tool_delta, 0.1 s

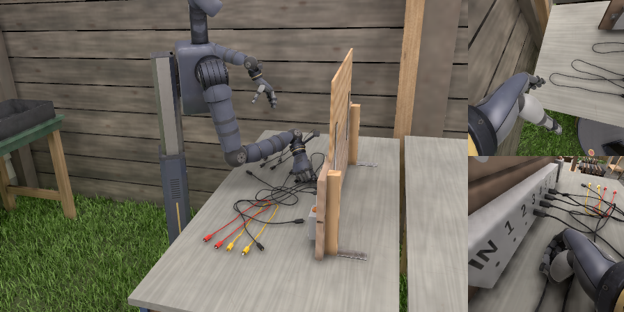R 300 829 1675, 48 87 -14, -33 2 -94, 0, tips 19 40 104, 20 51 105, 7 43 70, -10 40 64, -21 39 57. L 126 636 2239, -21 90 -38, -92 -31 -25, 96, tips 15 12 123, 21 -106 124, 4 -106 125, -13 -107 122, -28 -104 102. Base. Camera 828, -2 38 92, 100 5 0

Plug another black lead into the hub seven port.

R493499499500500500500t498498503i499505503m499500504r500500502l500500502 L500500500 B500500500
